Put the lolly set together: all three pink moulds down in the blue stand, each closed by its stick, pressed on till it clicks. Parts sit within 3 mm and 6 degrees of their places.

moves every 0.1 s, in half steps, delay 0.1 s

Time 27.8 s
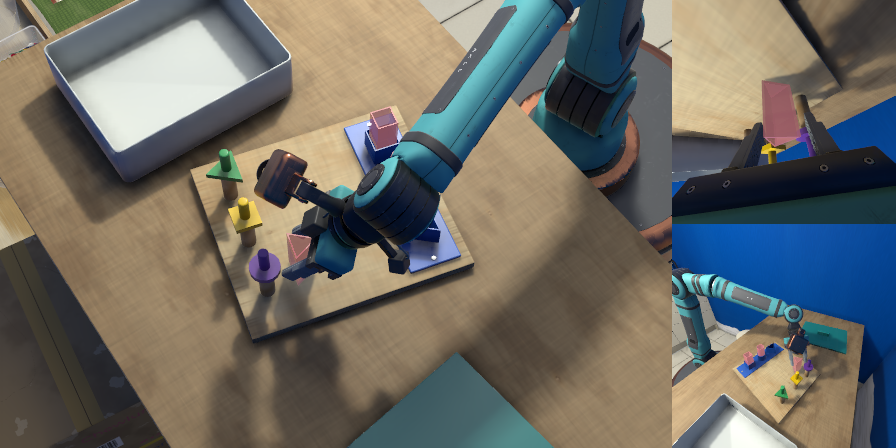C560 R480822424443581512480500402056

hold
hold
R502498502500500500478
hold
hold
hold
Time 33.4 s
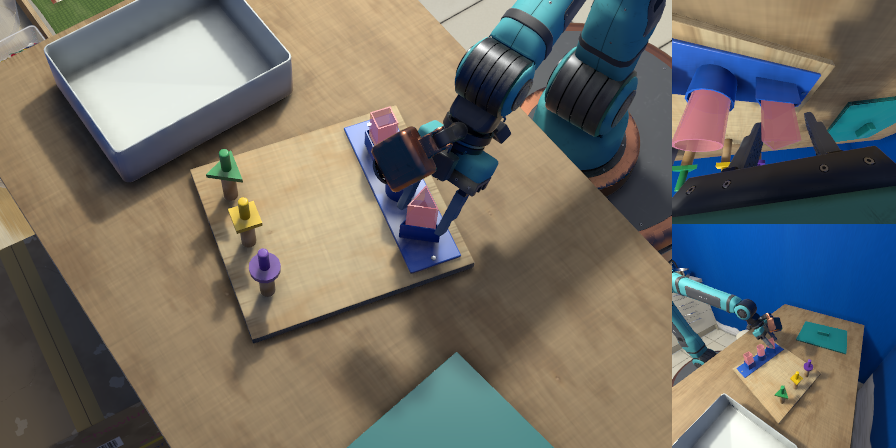C560 R526822437463581456577501436056

R465428490500504500500
R430420480498508500500
R397428469498510500500
R373446462498512500500
R364460459498512502500
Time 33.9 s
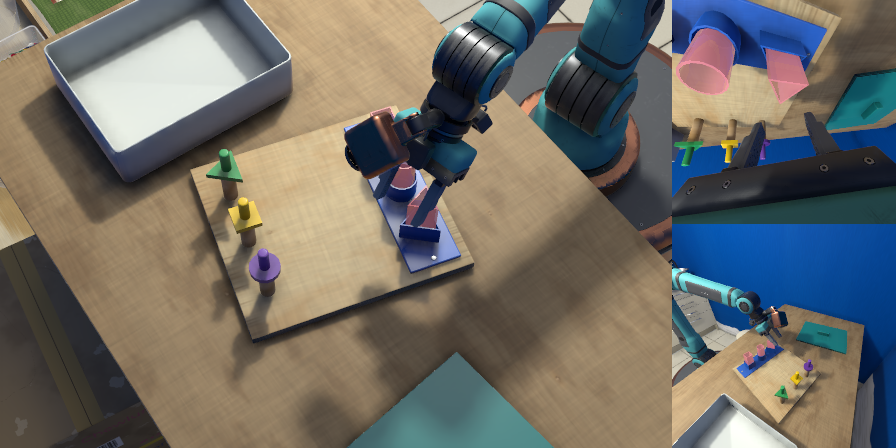C560 R514809433461581457574500433056

R360472458498512502500
R362478459498512502500
R368484459500512502500
R383490465500510502500
R407498472
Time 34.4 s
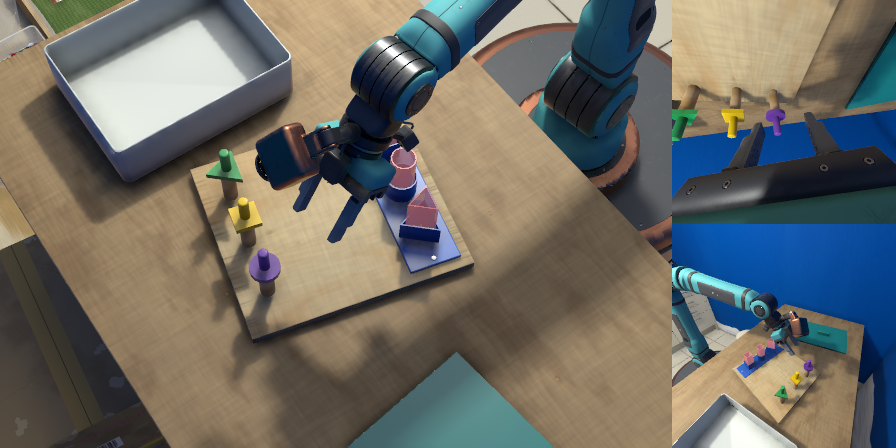C560 R486804425458581460569500427056

R436500481498504502500
R465500490
hold
hold
hold
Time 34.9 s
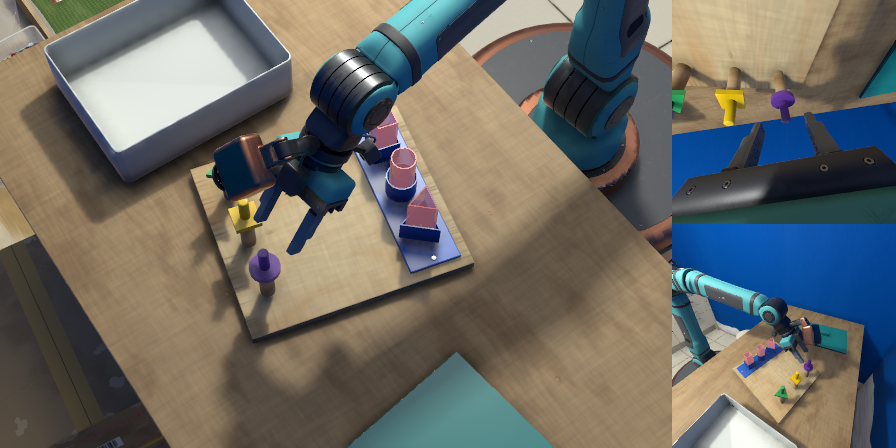C560 R476805422456581460567500426056

R491518491500500500484
R482538480
R475552473
R473552473
R478540479500500502500
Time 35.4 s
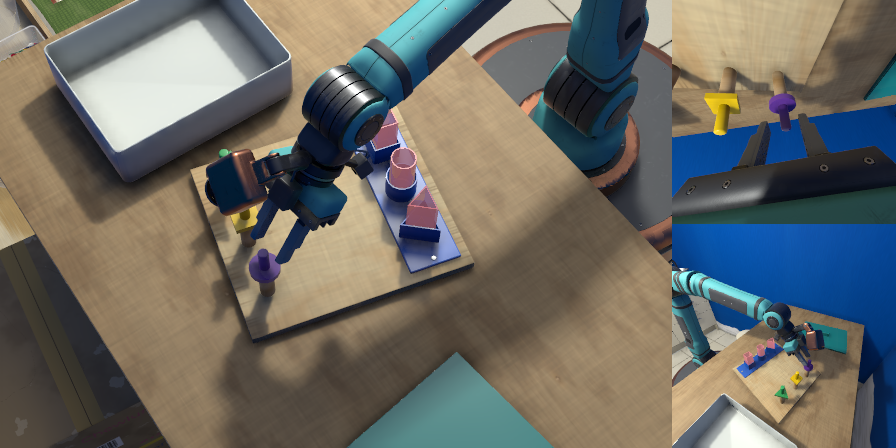C560 R472810419457581460567500426040

R484530484
hold
hold
hold
hold
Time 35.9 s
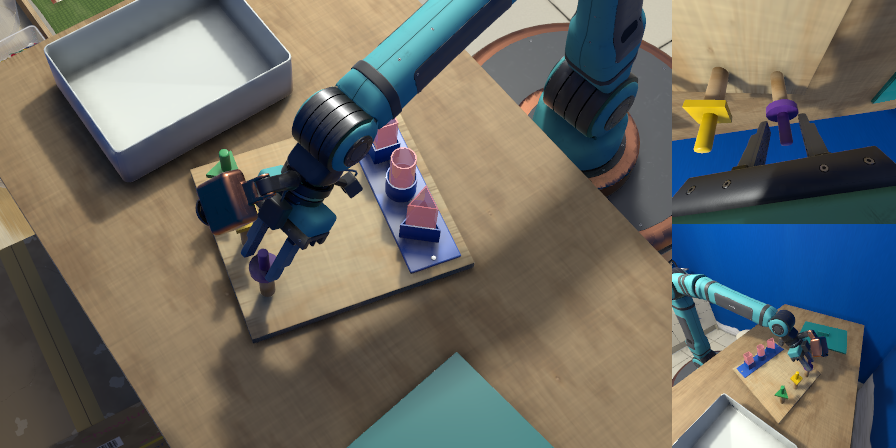C560 R470816416456580460567500426040

R502498500500500500460
hold
hold
hold
R502492502
R502466502
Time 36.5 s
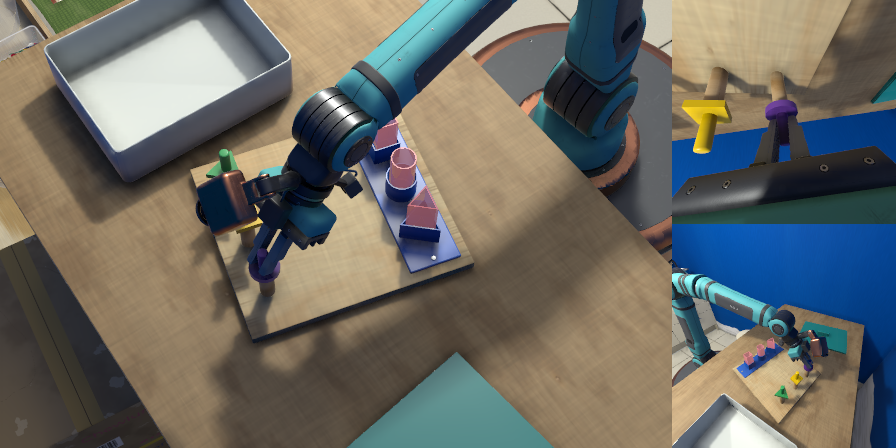C560 R470816416456580460567500426013

R502432502
R502396502
R504374502
R515366512
R533372526
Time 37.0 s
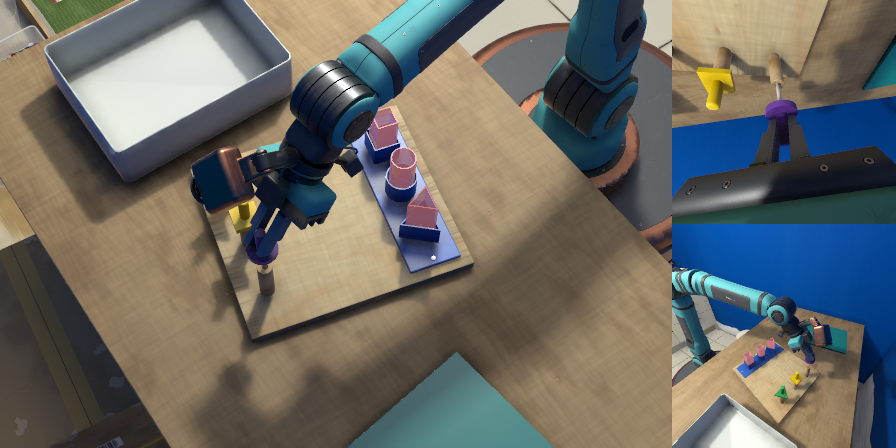C560 R470800416456581460567500426013

R561400549
R585432570
R602466584500498500500
R609490590
R611506591
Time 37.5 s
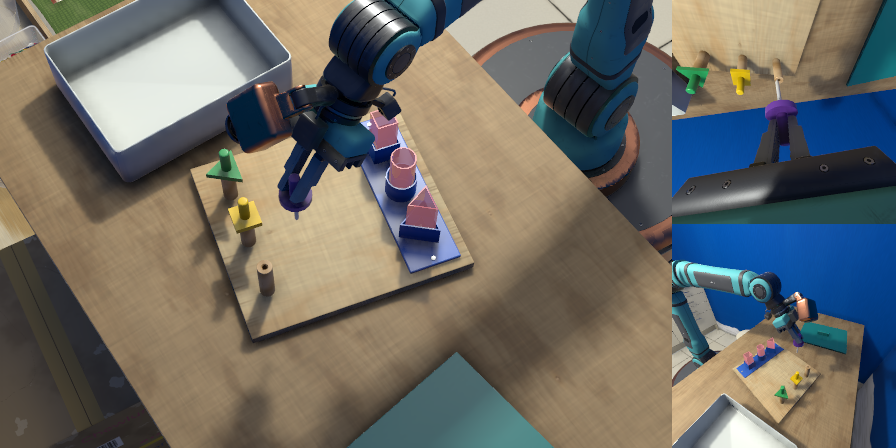C560 R483784427456580460567500426013

R611516591
R611520593
R611522593
R605524588500498500500
R598524581
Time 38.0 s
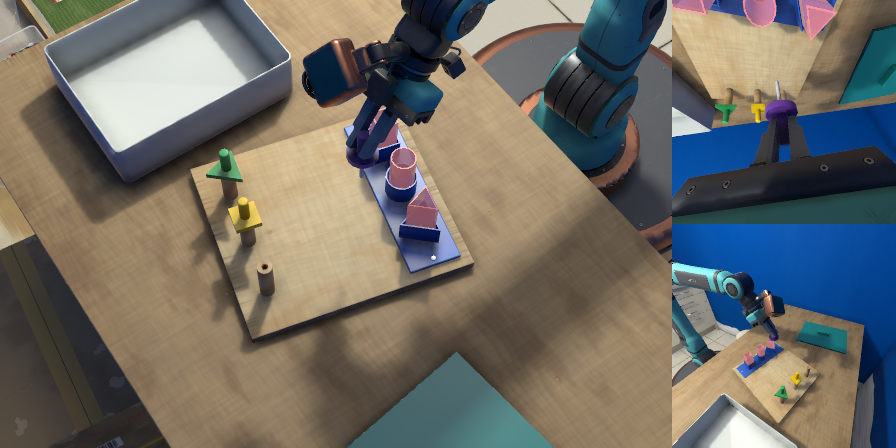C560 R505788445456580459568500426013

R579524565
R559522549
R535516530
hold
hold
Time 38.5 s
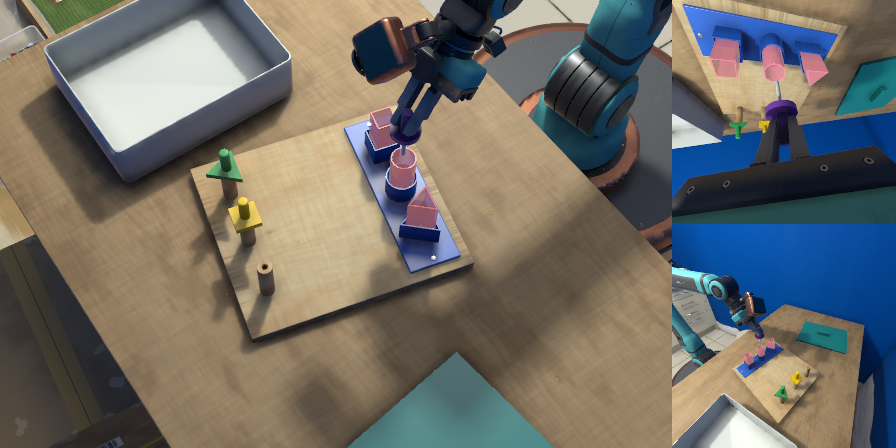C560 R519792456456580459568500427013

R504498504
hold
hold
hold
R500522502
R500546504
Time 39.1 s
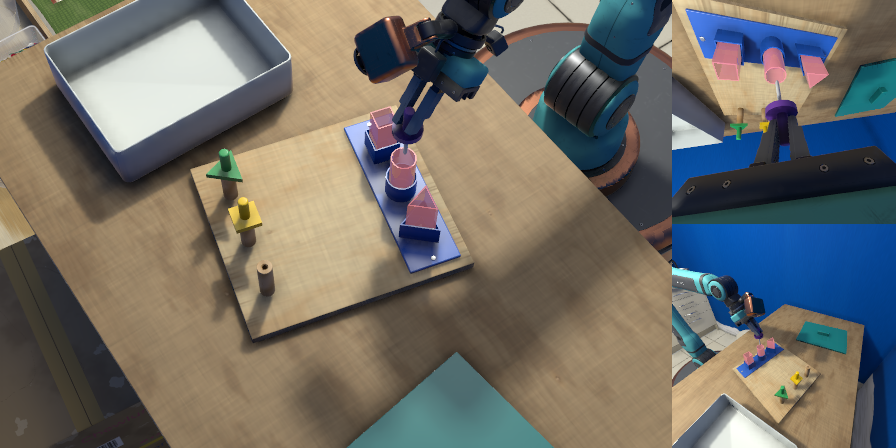C560 R519793457456580459568500427013

R500570504
R502578502
R502572502
R502558502
R502542502
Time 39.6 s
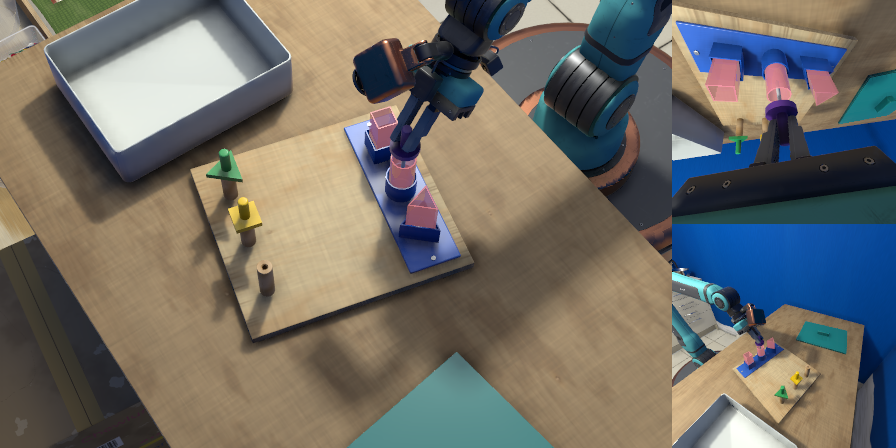C560 R519805457456580459568500427013

R500532500
R500522500
R500516500
R502506500
R502500502
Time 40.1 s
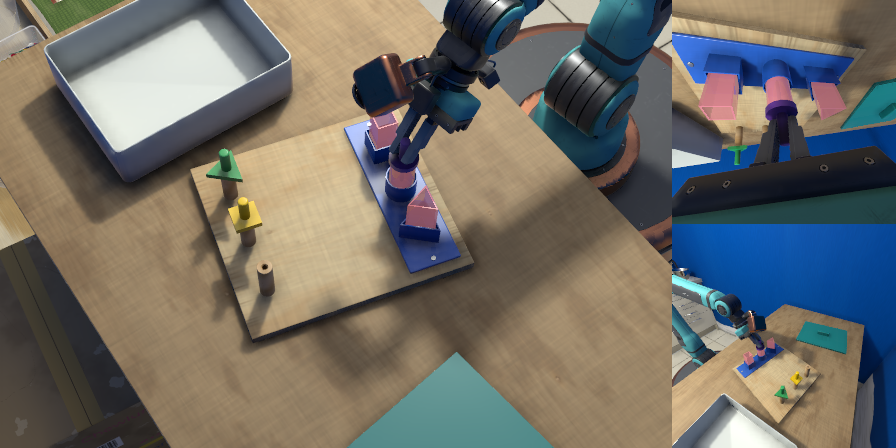C560 R519811457456580459568500427013

hold
hold
hold
R502498502500500500500
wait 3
R502498502500500500527
hold
hold
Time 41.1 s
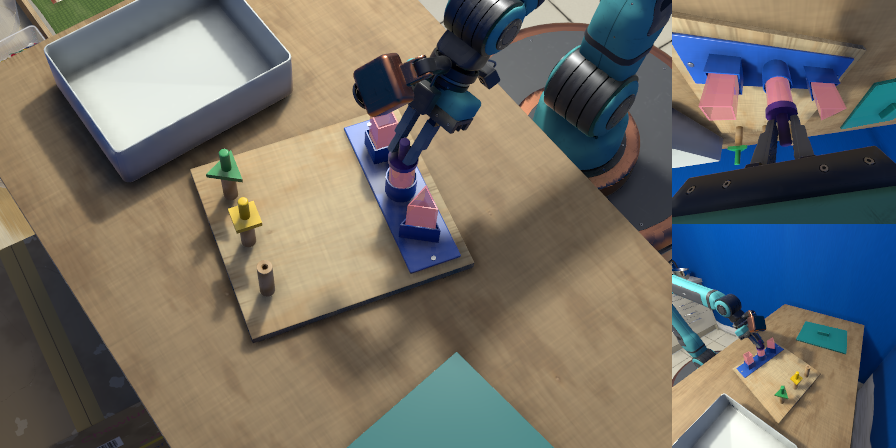C560 R519811457456580459568500427030

hold
R494492499
R477478493
R451468485502502498500
R418470473502504498500
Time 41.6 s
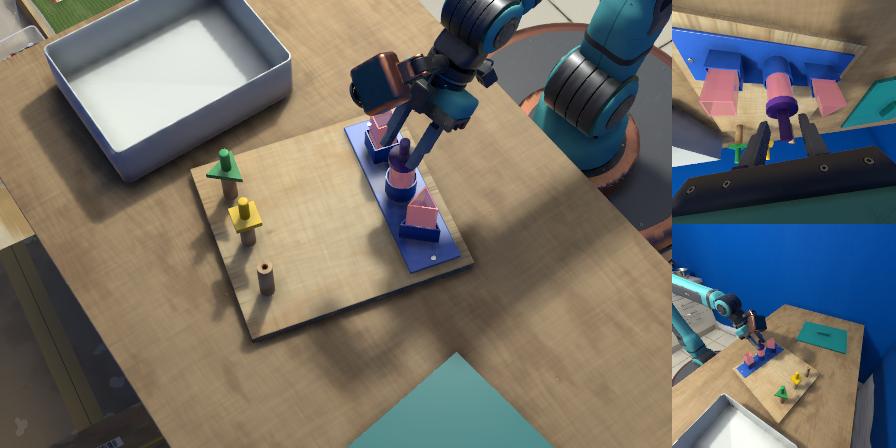C560 R517809456456580459568500427040

R393478464502508498500
R375486462500510500500
R369488462500512500500
R368490459500512502500
R370490460500510502500
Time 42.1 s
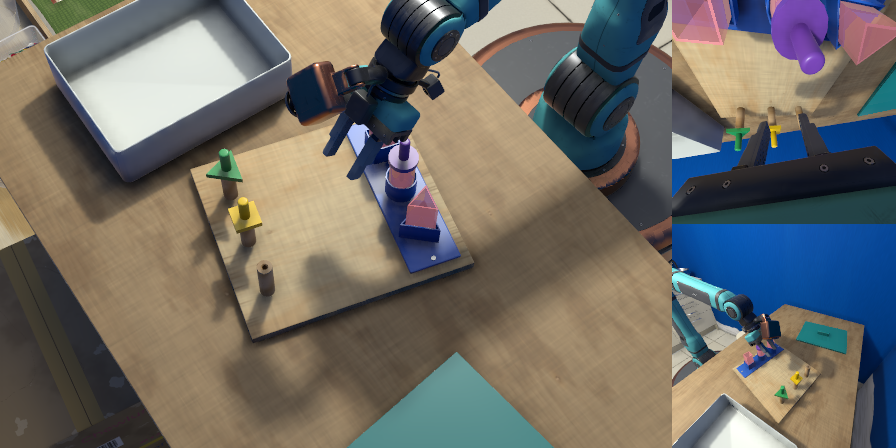C560 R495806449455581462564500423040

R377492462500510502500
R391492468500508500500
R412494474500506500500
R438494479
R465496488
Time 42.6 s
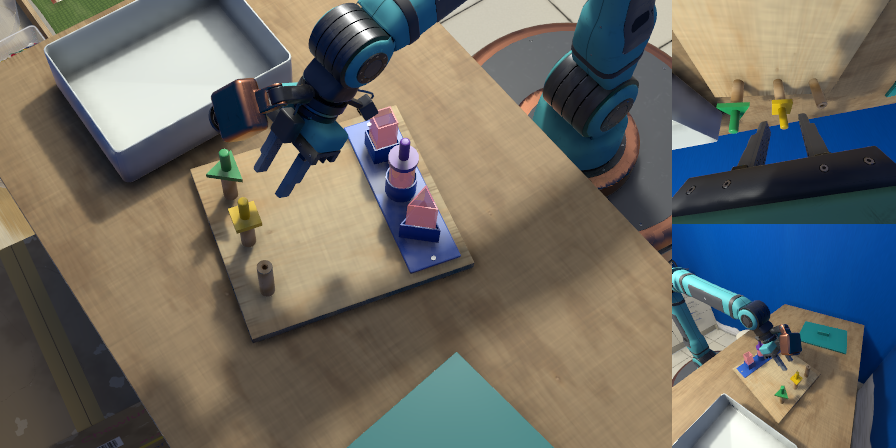C560 R472805442453581465560500420040

R484496496500502502500
hold
hold
hold
R491516491
R480536482
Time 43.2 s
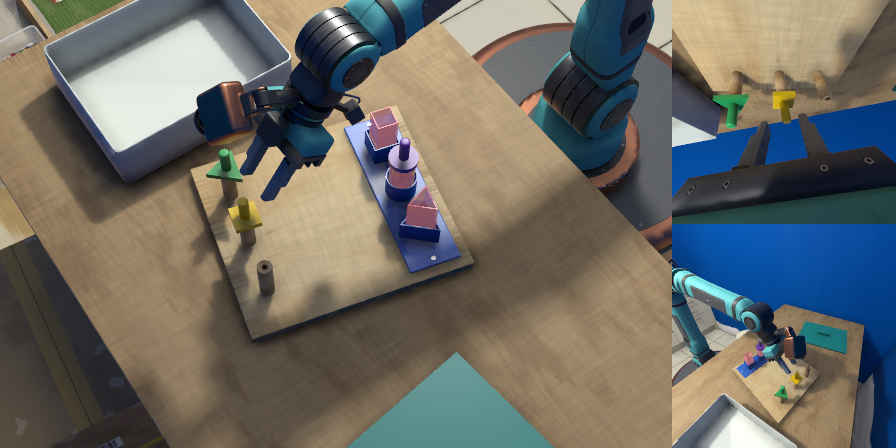C560 R469805441453581466559500419040

R473550475
R472552477
R478542481
R483530486
R491516493
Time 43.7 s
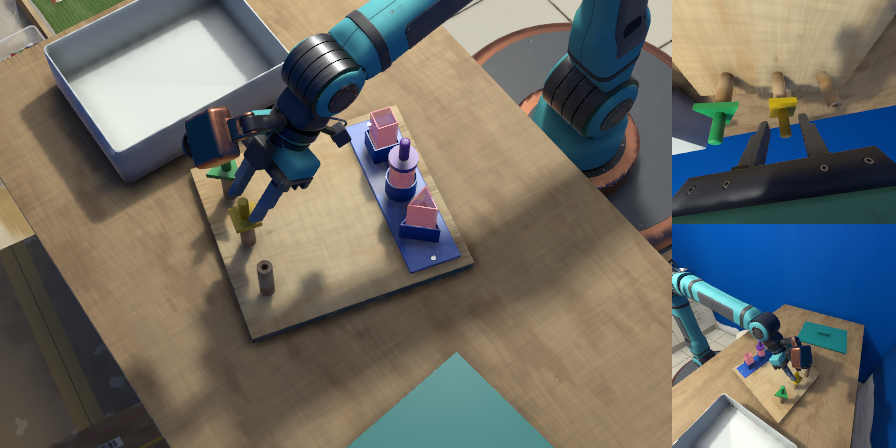C560 R464814437453581466559500419040

hold
hold
R502498500
hold
hold
R502496500498500500460
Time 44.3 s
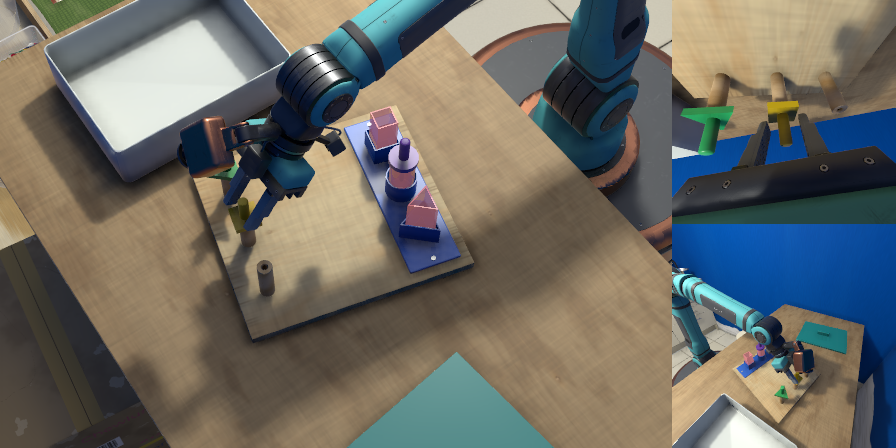C560 R462816436452581466559500419040

hold
hold
hold
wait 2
R502478500
R502446500
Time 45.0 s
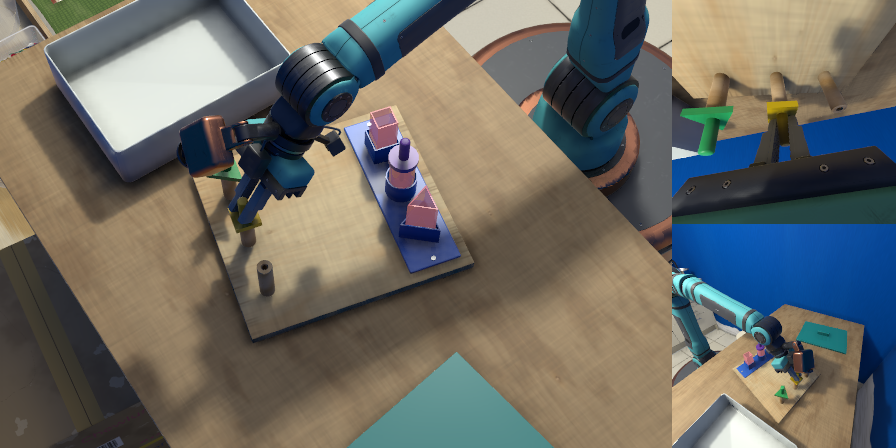C560 R462816436453581465559500419013

R504406500
R504376502
R521372514
R550394540
R584426563
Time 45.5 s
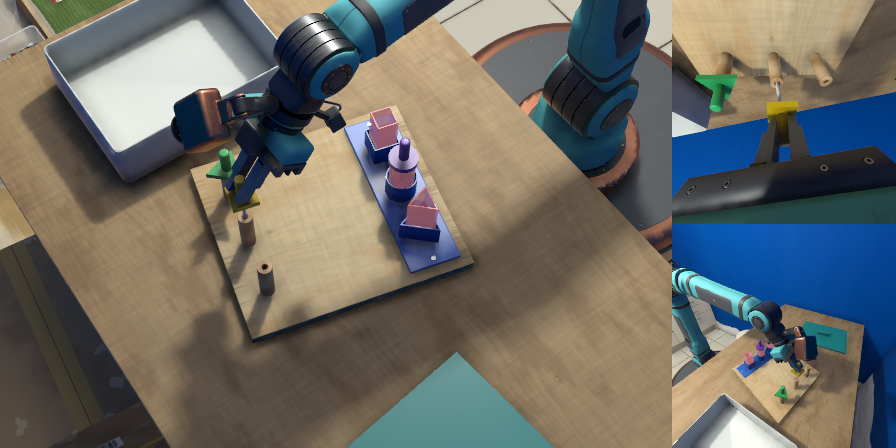C560 R463799436453581465559500419013

R608456582
R619478589
R623492594
R623500594502502498500
R622504596
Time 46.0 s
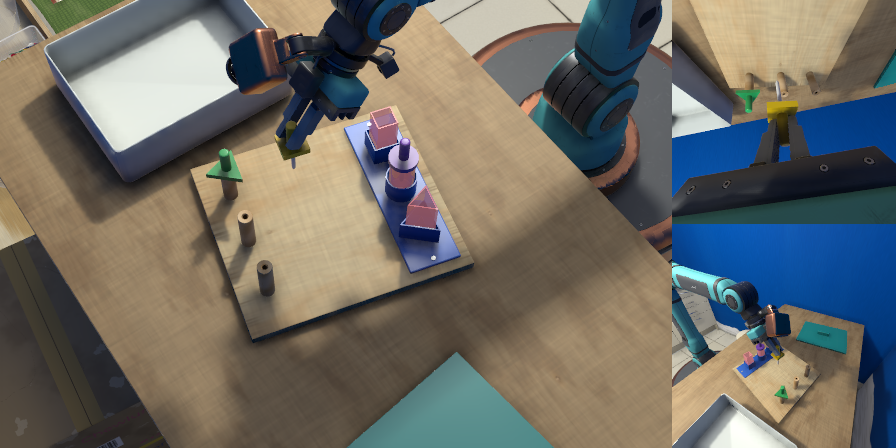C560 R482790451452581465559500419013

R621504594
R615506589
R602508578
R582512561
R556512542
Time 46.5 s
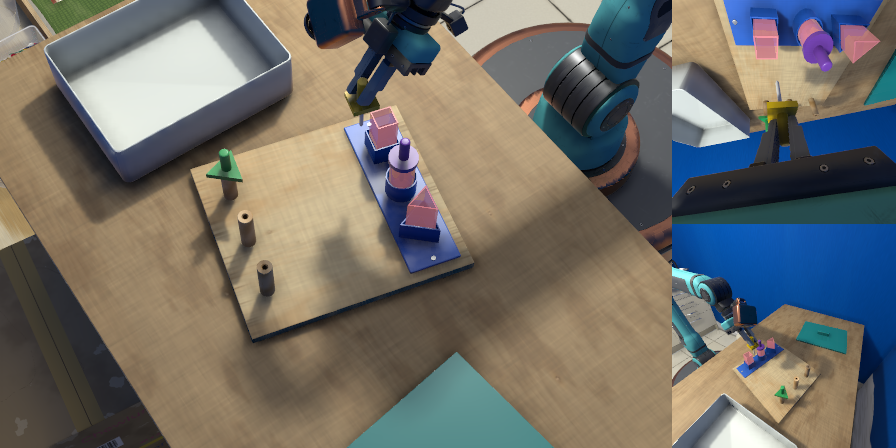C560 R505791469452581466558500419013

R531508526
hold
hold
R502498502
hold
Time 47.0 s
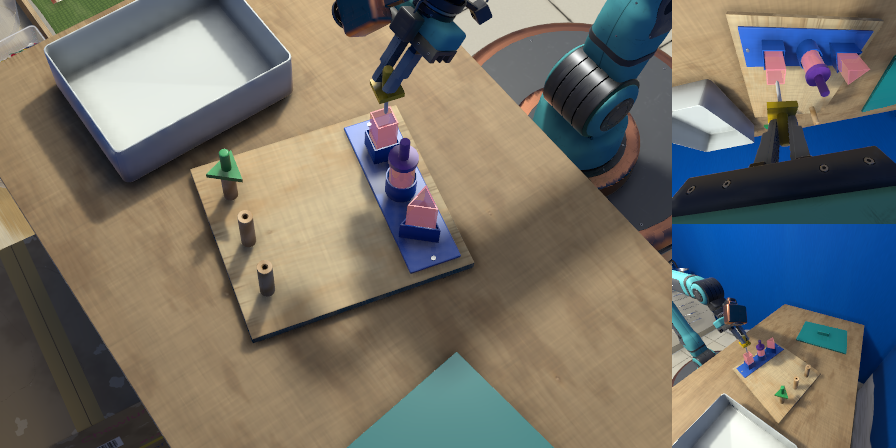C560 R512793474453581466558500419013

R502502502
R502520502
R502544502
R500566502
R500578502
R502570502
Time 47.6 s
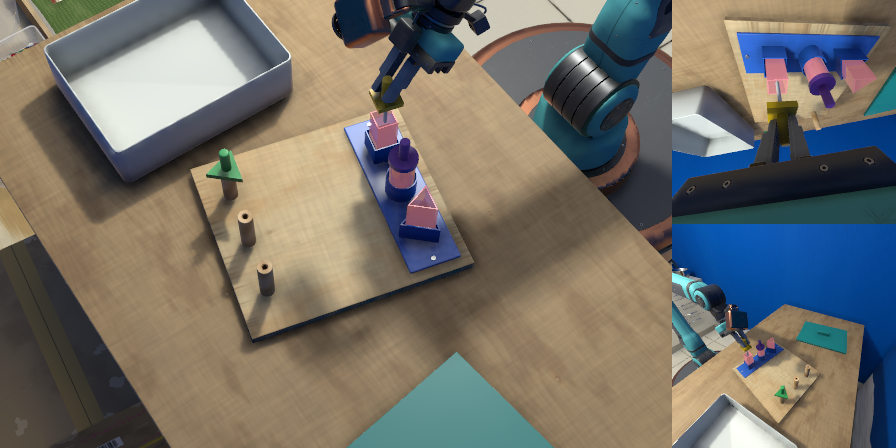C560 R512800474453581466558500419013

R502558502
R502544502
R500534502
R500524500
R500518500
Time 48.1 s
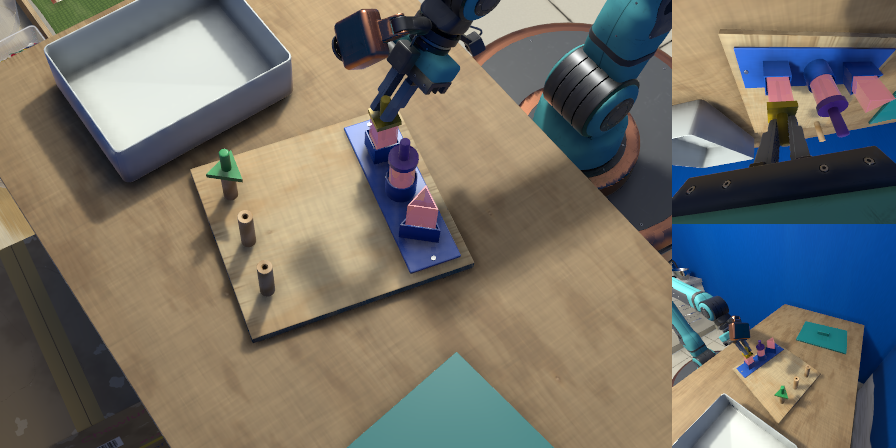C560 R512810474452581466558500419013

R500508502
R502500502
hold
hold
hold
R502498502500500500500
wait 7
R502498502500500500527
hold
